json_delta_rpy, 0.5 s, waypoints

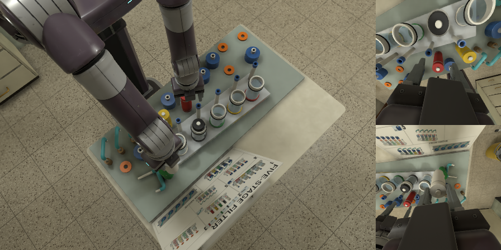R 548 -161 1135, 2 0 -100, 6 -100 0, 40. L 418 36 1036, 0 0 -100, -53 -85 0, 65. Base. Camera 716 -197 1854, -27 19 -95, 67 74 -4

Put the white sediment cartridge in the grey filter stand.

{"right": {"position": {"x": -55.2, "y": 75.5, "z": 8.9}, "rotation": {"roll": 0.2, "pitch": 0.7, "yaw": 10.1}, "grip": 0.32}, "left": {"position": {"x": -41.0, "y": 18.1, "z": -26.6}, "rotation": {"roll": 0.3, "pitch": 0.6, "yaw": 8.9}}}
